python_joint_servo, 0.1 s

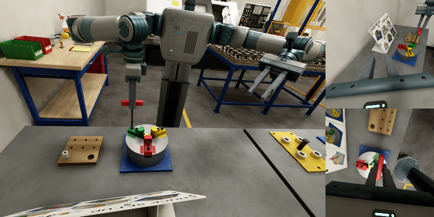R joints 86 33 -78 93 -93 100 133, 649 -178 235, 0 0 -100, -96 -27 0, 17. L joints 87 69 -80 119 -96 40 10, 658 247 353, 61 -57 -54, -68 -73 -1, 32. Torso joints 819. Base. Camera 1147 -49 567, -83 -2 -56, -10 99 12
right.servo_j([1.507, 0.578, -1.357, 1.621, -1.622, 1.750, 2.327])
right.gripper.move(0.017)
left.servo_j([1.526, 1.205, -1.395, 2.073, -1.678, 0.705, 0.176])
left.gripper.move(0.032)
torso.move(0.819)
base.move(0.000, 0.000, 0.000)

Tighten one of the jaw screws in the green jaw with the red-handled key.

right.servo_j([1.509, 0.579, -1.368, 1.619, -1.620, 1.739, 1.734])
right.gripper.move(0.000)
left.servo_j([1.521, 1.204, -1.397, 2.072, -1.682, 0.700, 0.176])
torso.move(0.822)
